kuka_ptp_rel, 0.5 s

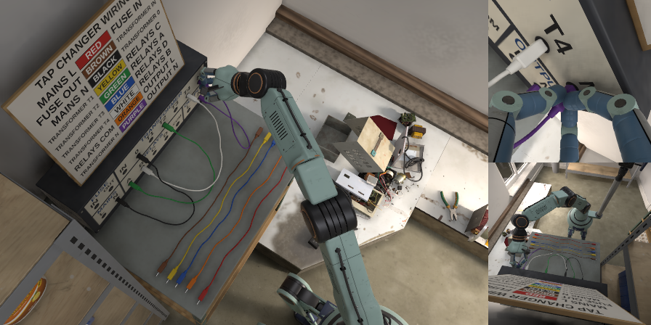R joints 36 31 50 41 50 13, 711 -330 146, 75 -2 -66, 31 -87 37, 2, tips 0 -12 144, 2 1 139, -11 6 145. Torso joints 20. Base. Camera 298 244 1246, 16 -36 -92, -84 -54 7

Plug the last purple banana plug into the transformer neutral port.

PTP_REL {A1 0.40, A2 -1.62, A3 2.14, A4 0.66, A5 -0.19, A6 -0.89}
GRIP(0.0)
SET_thumb({thumb_x 1.0, thumb_y -18.4, thumb_z 11.9})
SET_index({index_x 9.1, index_y 6.2, index_z 7.0})
SET_middle({middle_x -20.4, middle_y 16.1, middle_z 17.8})
